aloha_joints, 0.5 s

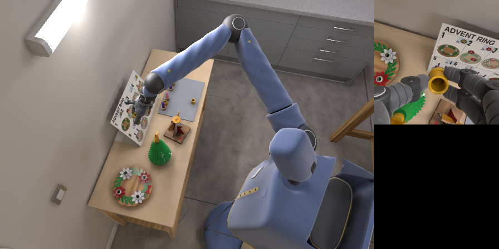R joints 119 27 -109 106 -68 2 -131, 831 -40 416, 38 9 -92, 49 -87 11, 18, tips 0 -21 176, 15 19 178, -15 19 178. Torso joints 819. Base. Camera 244 424 1576, 25 -42 -87, -85 -52 1
[2.084, 0.471, -1.908, 1.857, -1.182, 0.039, -2.285, 0.12, 0.000, -0.021, 0.176, 0.015, 0.019, 0.178, -0.015, 0.019, 0.178, 0.819, 0.000, 0.000, 0.000]

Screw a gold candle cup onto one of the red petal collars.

[2.004, 0.323, -1.917, 1.910, -1.088, -0.054, -2.392, 0.02, 0.000, -0.013, 0.173, 0.015, 0.013, 0.176, -0.015, 0.012, 0.176, 0.819, 0.000, 0.000, 0.000]
